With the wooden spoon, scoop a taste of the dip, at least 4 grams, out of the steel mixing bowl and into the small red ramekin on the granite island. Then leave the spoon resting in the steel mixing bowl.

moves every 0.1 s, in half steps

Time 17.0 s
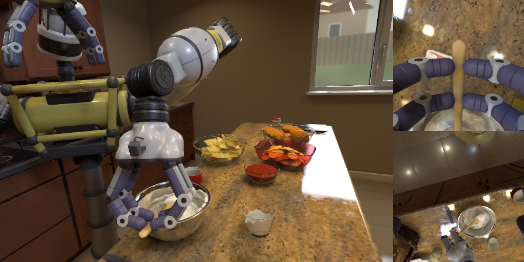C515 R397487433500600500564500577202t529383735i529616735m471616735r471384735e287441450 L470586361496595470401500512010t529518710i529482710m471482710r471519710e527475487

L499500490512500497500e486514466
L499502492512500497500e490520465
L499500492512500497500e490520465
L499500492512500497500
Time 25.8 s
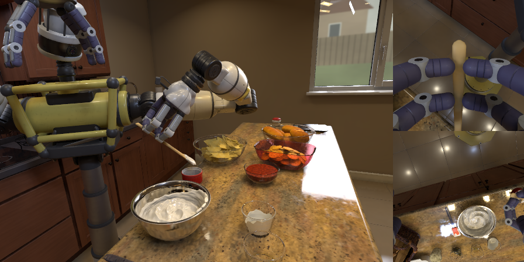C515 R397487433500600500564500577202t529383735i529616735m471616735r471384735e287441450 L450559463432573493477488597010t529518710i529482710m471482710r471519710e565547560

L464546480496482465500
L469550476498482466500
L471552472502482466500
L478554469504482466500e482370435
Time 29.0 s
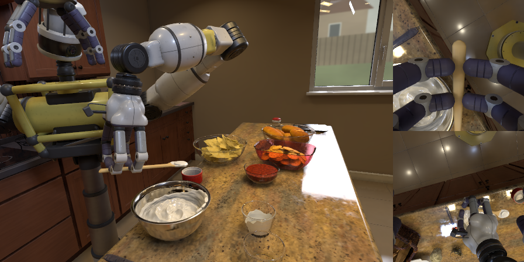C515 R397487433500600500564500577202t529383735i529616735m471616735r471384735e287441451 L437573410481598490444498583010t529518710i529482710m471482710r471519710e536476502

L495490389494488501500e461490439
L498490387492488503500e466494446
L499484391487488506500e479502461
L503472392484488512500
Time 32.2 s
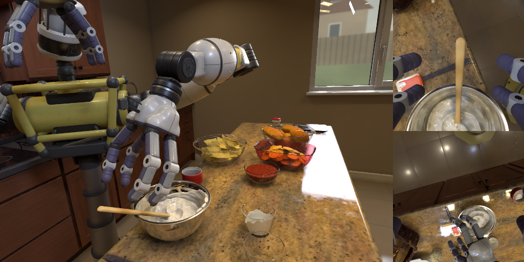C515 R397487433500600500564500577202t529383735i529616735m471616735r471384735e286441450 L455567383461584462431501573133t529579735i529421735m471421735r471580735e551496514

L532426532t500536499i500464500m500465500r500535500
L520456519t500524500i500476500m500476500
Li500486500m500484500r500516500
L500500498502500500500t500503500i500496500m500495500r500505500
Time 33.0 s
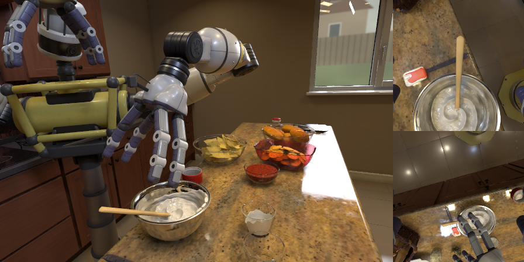C515 R397487433500600500564500577202t529383735i529616735m471616735r471384735e287441450 L460557387461584463431500573202t529617735i529383735m471383735r471617735e553495520

hold
hold
hold
hold
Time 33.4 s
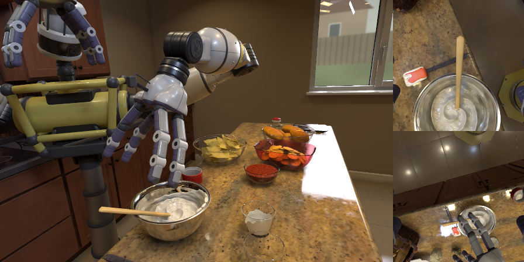C515 R397487433500600500564500577202t529383735i529616735m471616735r471384735e287441450 L460557387461584463431500573202t529617735i529383735m471383735r471617735e553495520

hold
hold
hold
hold
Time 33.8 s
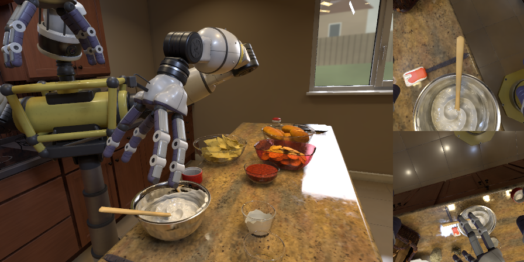C515 R397487433500600500564500577202t529383735i529616735m471616735r471384735e287441450 L460557387461584463431500573202t529617735i529383735m471383735r471617735e553495520

hold
hold
hold
hold
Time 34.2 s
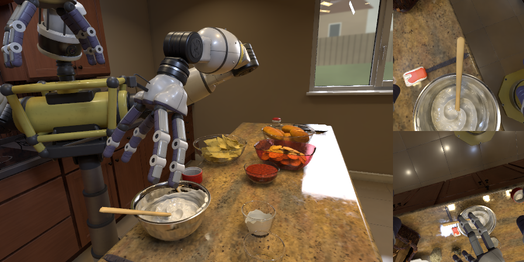C515 R397487433500600500564500577202t529383735i529616735m471616735r471384735e287441450 L460557387461584463431500573202t529617735i529383735m471383735r471617735e553495520

hold
hold
hold
hold
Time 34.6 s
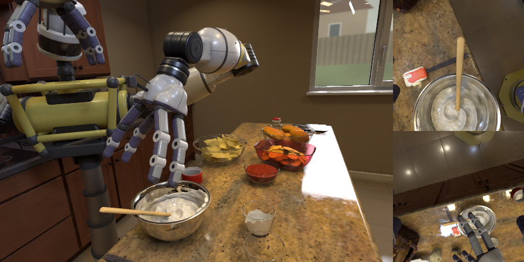C515 R397487433500600500564500577202t529383735i529616735m471616735r471384735e287441450 L460557387461584463431500573202t529617735i529383735m471383735r471617735e553495520

done
